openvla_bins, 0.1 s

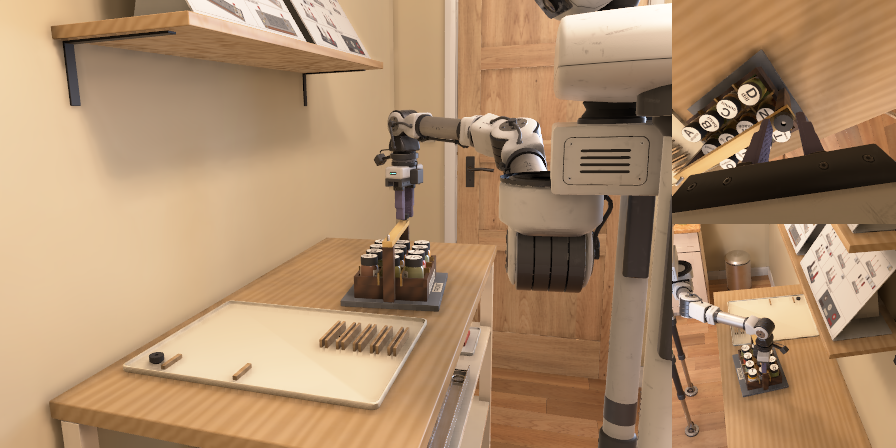R 173 -27 1429, 3 98 19, 58 -17 79, 34. Base. Camera 422, -4 -98 -19

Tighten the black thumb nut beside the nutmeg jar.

128 128 128 127 90 121 90 128 128 128
